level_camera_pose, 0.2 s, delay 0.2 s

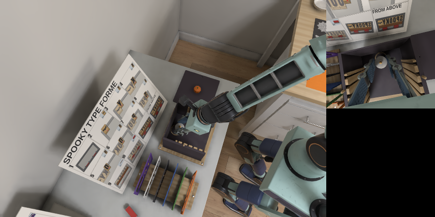R 58 817 285, -37 92 12, 33 1 94, 35. Base. Camera 892, -1 91 40, 100 1 0
R515704321463592512533501594035 B500500500

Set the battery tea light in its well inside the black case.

R515706322463592512533500594025
